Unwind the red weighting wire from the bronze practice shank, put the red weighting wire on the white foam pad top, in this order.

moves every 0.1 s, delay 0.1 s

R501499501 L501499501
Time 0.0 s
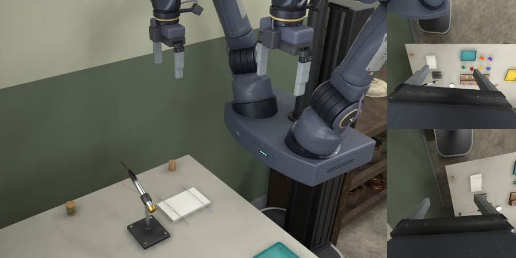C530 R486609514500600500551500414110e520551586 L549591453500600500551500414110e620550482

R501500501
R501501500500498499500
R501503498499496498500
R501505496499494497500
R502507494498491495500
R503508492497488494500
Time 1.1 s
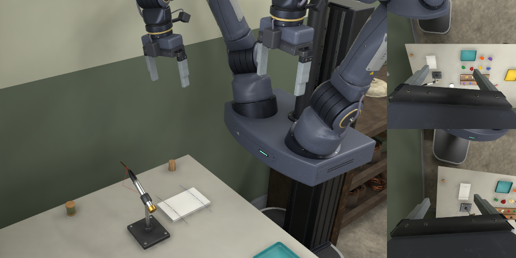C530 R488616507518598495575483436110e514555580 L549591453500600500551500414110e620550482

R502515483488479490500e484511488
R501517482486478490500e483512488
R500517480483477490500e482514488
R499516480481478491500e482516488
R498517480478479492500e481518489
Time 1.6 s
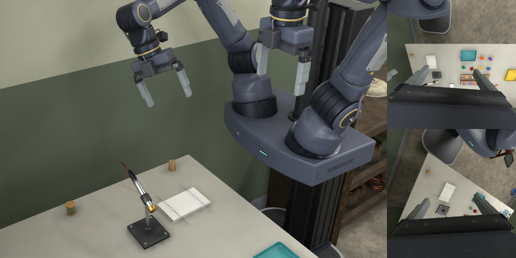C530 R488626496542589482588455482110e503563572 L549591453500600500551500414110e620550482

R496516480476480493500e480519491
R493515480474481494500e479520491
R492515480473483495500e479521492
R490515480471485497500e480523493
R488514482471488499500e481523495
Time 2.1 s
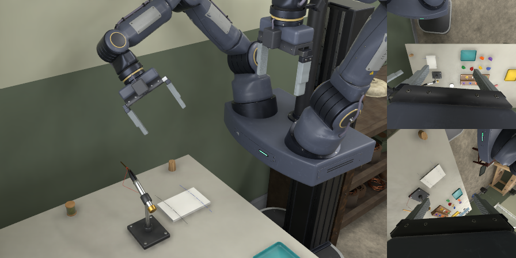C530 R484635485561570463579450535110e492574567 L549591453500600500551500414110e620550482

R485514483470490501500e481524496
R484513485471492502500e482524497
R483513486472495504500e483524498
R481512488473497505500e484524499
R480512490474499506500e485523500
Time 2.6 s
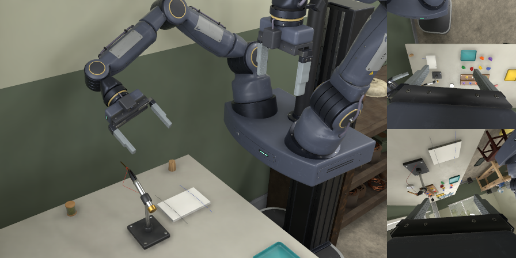C530 R477642476566549443573477565110e485584566 L549591453500600500551500414110e620550482

R480512491476500507500e487522501
R480512493477502508500e488522501
R481510495480503508500e490519502
R483510496483503507500e491519502
R484509497484503507500e491519502
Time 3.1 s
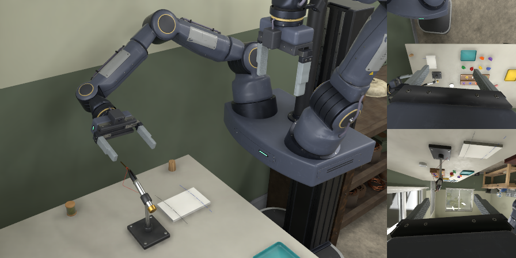C530 R464649472559528424574519565110e477598567 L549591453500600500551500414110e620550482

R485508498487504507500e493515502
R487507499489504506500e495512502
R490506500491503505500e496511501
R492504501494503503500
R495502500496502502500
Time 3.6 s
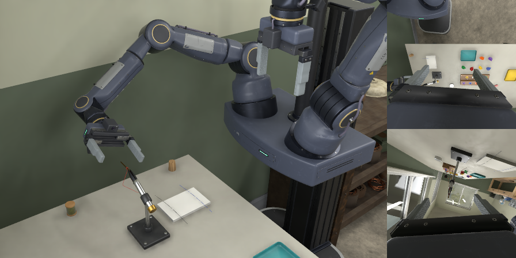C530 R458653471553518417574539555110e474603568 L549591453500600500551500414110e620550482

hold
R500500501
R500499501500500501500
hold
hold
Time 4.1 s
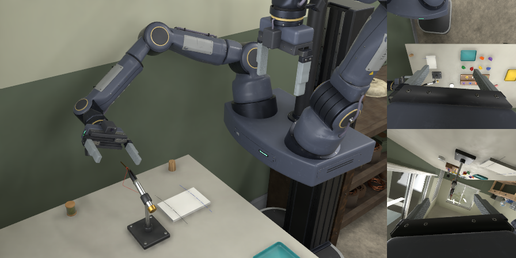C530 R456654471551516415574543552110e474605568 L549591453500600500551500414110e620550482

hold
hold
R502499502
hold
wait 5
R503505493500500500460
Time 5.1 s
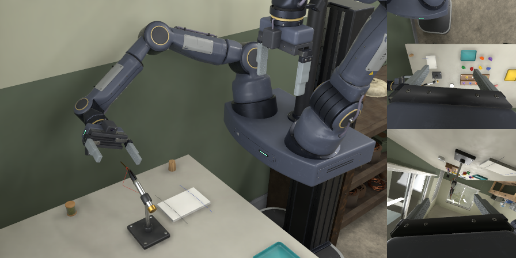C530 R456654471551516415574543552110e474604568 L549591453500600500551500414110e620550482

R505512485499500500460
R508514480499500500460
R509511480500501500460
R509506484500501500460
R507503488500500501460
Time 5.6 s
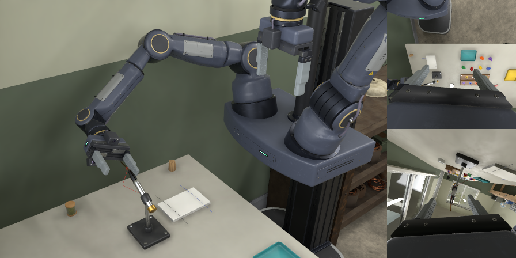C530 R459660462551515415574543552065e474610562 L549591453500600500551500414110e620550482

R505501493500500501465
R504500497
hold
R501499500
hold
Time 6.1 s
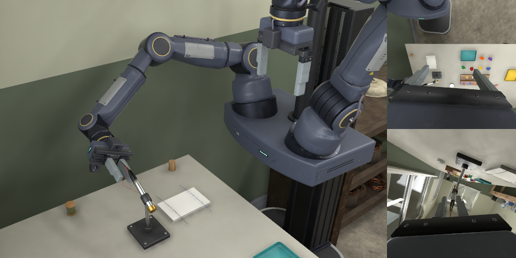C530 R461660459550516415574543552022e475611561 L549591453500600500551500414110e620550482

R501499501499500500478
hold
hold
hold
hold
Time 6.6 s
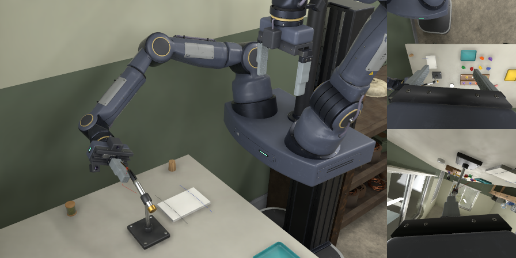C530 R461660459550515415574544552000e475611561 L549591453500600500551500414110e620550482

hold
hold
hold
hold
hold
R502500502505500494500
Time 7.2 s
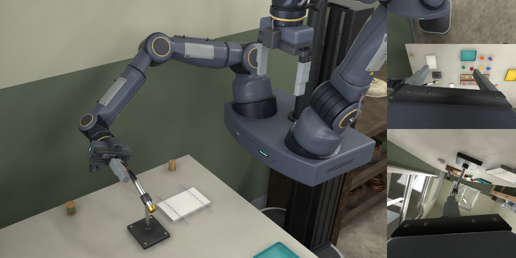C530 R461660459550515415574544552000e475611561 L549591453500600500551500414110e620550482

R503500503509500488500
R505500504512500483500
R507501505515500479500
R508500506517500476500e504498493
R508498506518500475500
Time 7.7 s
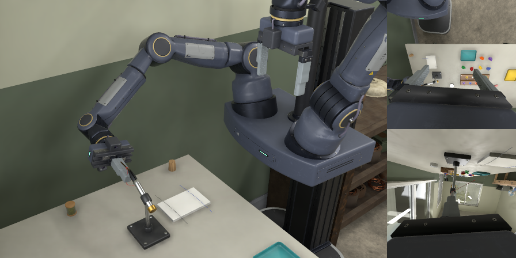C530 R463661460554517418581515556000e475610559 L549591453500600500551500414110e620550482

R508497505519500474500
R507497506519500474500
R507495506519500474500
R507493505519500474500
R507493505518499474500
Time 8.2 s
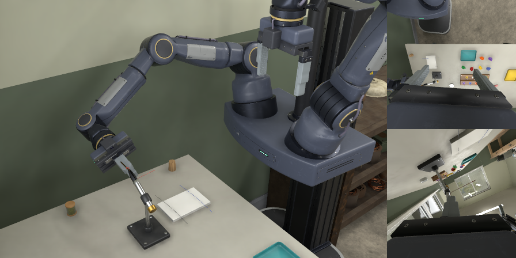C530 R466660463562516423575458551000e477610557 L549591453500600500551500414110e620550482

R506492505518500474500
R505492504519500475500
R505490503519500474500
R504490503519500473500
R503490502518500474500e502504495
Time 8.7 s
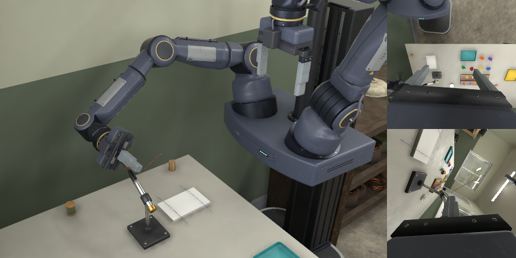C530 R469656465569510428543414529000e477611556 L549591453500600500551500414110e620550482

R501489502518500474500
R501489501519500474500
R500489500519500474500
R499489499518500474500
R497490499518500474500
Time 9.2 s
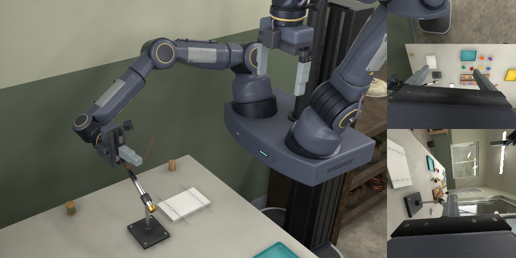C530 R469650465571499429491401492000e477613554 L549591453500600500551500414110e620550482

R497491499518500475500
R496491498518500474500
R495491497519500473500
R494492496519500474500
R494493495518500475500
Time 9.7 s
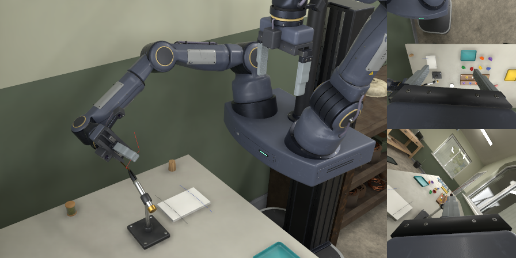C530 R467646463568490428450421464000e477615554 L549591453500600500551500414110e620550482

R493494495518500475500
R492495495519500473500e502503497
R492497495519501474500
R493498494518500475500
R492500495518500474500
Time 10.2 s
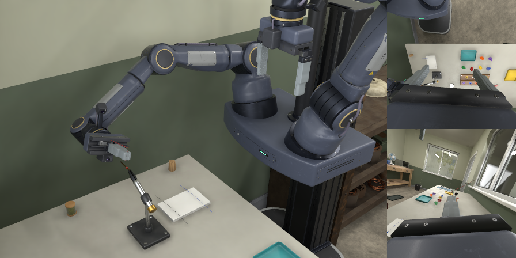C530 R462644460561484422421475444000e477616553 L549591453500600500551500414110e620550482

R491501495519501474500
R491502495519501474500
R493503495518500475500
R493506495519500474500
R493506495519500474500
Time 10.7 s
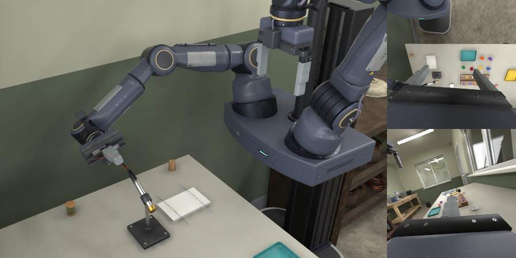C530 R458645457553484417423533445000e477617553 L549591453500600500551500414110e620550482

R494507496519500474500
R495508497519501475500
R496509497519501474500e501498497
R496510498519500474500e503499496
R498511499519500474500e501500496
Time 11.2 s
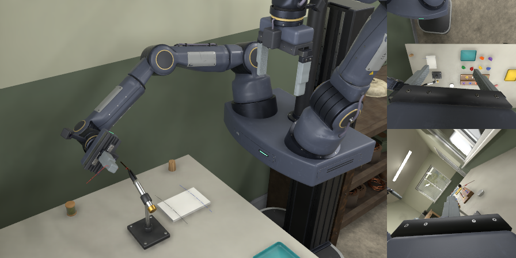C530 R455649455546489412448577463000e477616553 L549591453500600500551500414110e620550482

R499511500518501475500e501498498
R500511500517501477500
R501511501515500479500
R502511502513500482500
R503512503511500486500
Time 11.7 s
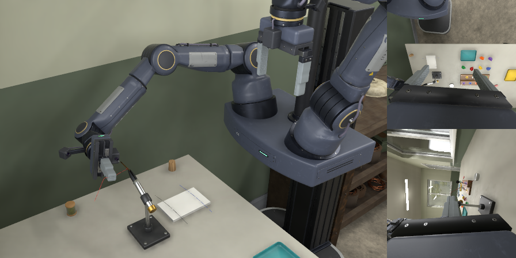C530 R454656454543497410489599492000e478615552 L549591453500600500551500414110e620551482

R504510503507500490500
R505509504504500494500
R506509505502500497500
R507507506
R508507506
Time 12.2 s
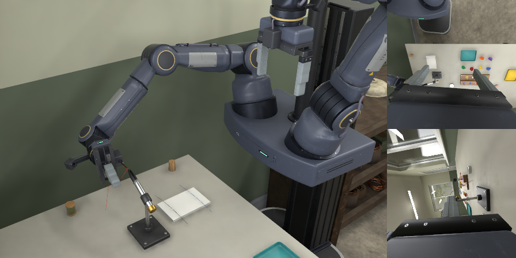C530 R456661455543501410506600504000e478615552 L549591453500600500551500414110e620551482

R509505507
R510504508
R511503508
R511501508
R510500508
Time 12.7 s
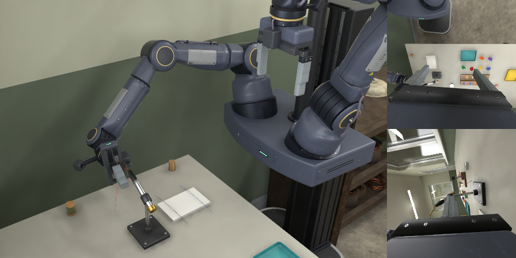C530 R461665459543501410506600504000e477613554 L549591453500600500551500414110e620551482

R507498507
R506498505
hold
hold
hold
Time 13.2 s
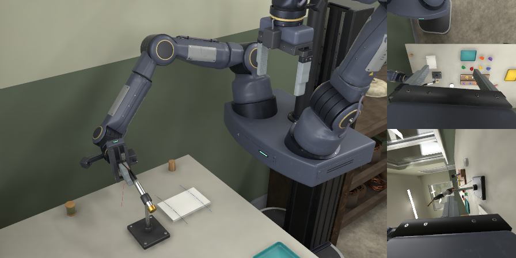C530 R464664461543501410506600504000e477609556 L549591453500600500551500414110e620551482

R500495500
R500491500
R503488502e503490499
R506489506500499501500
R507493510501495507500
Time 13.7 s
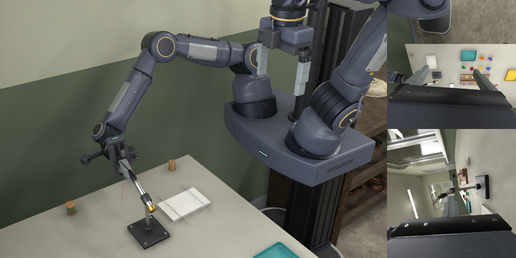C530 R465661462543501410506600504000e478607556 L549591453500600500551500414110e620550482

R507500514502490514500
R511502516502484521500
R516504518502481525500
R520505517502480526500
R521506515503479527500
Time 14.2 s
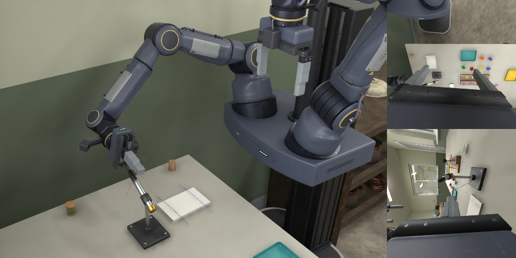C530 R472662470562525426467594504000e482598554 L549591453500600500551500414110e620550482

R522506512503479527500
R523506509503479527500
R522507507503480527500
R521507506503480528500
R520507505503480527500
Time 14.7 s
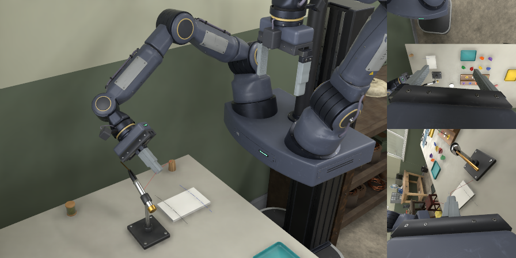C530 R482665474564558450429570490000e491589549 L549591453500600500551500414110e620550482

R520507503503479527500
R518508502503479528500
R518509500503479528500
R515510498503480527500e540486483
R512511496503480527500e541490482
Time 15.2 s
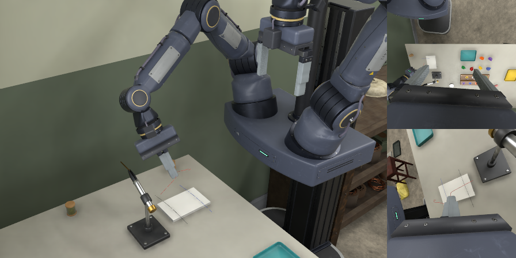C530 R493671474537590477413525458000e513576539 L549591453500600500551500414110e620550482

R507511495502483524500e535495484
R501511495502486519500
R497508497501490513500
R497504498501494507500
R498501500500498503500
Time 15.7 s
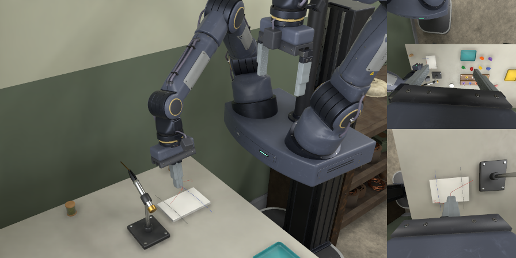C530 R494676472512598486420501439000e525575534 L549591452500600500551500414110e620550482

hold
hold
hold
R502509504500498500500
R502519507500495500500
R502523507500494500500
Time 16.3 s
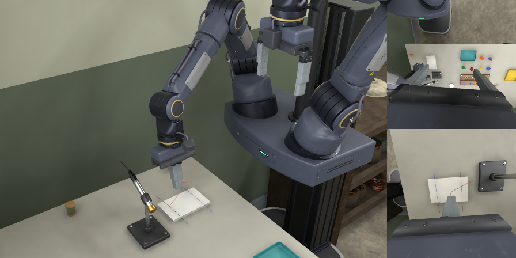C530 R494677472511598486422500438000e525575533 L549591452500600500551500414110e620550482

R502522505500494500500
R501515503500496500500
R501510502500498500500
R500504501
hold
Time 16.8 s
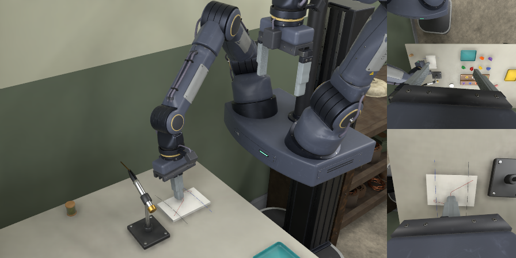C530 R494687474512599488427500431000e522580530 L549591452500600500551500414110e620550482

R500499501
hold
R501499501500499500515
hold
hold
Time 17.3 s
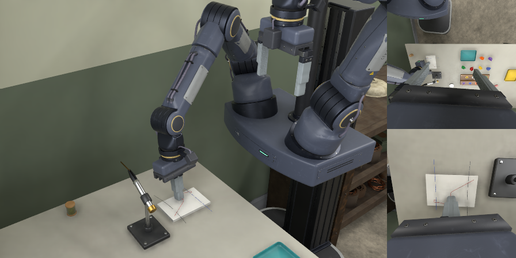C530 R494688474512599488428500431000e522580530 L549591452500600500551500414110e620550482

hold
hold
hold
hold
R500494502
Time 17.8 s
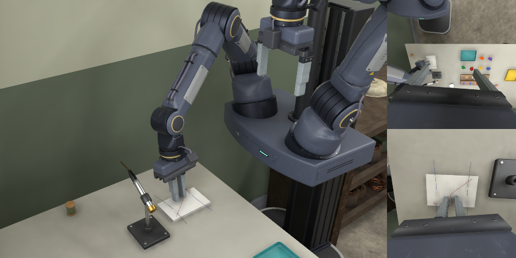C530 R494688474512599488428500431015e522580530 L549591452500600500551500414110e620550482

R499485502
R499472502
R499460503
R499458503
R499464503
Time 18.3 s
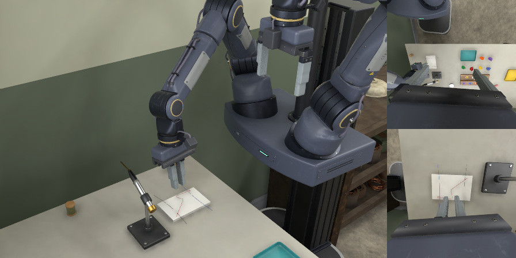C530 R494674474512599488428500431015e524574534 L549591452500600500551500414110e620550482

R499478503
R500490502
hold
hold
R500500501
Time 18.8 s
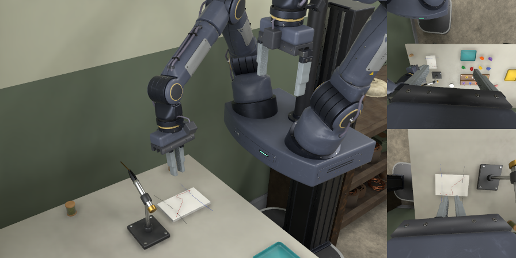C530 R493667475512599488428500431015e526570538 L549591452500600500551500414110e620550482

hold
hold
hold
hold
hold
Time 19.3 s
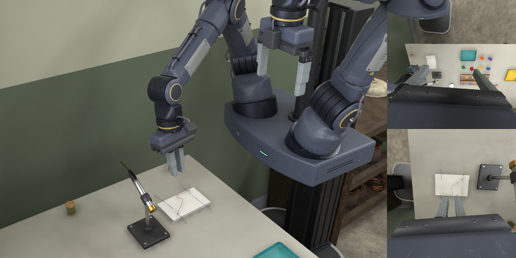C530 R493667475512599488428500431015e525570538 L549591452500600500551500414110e620550482

done
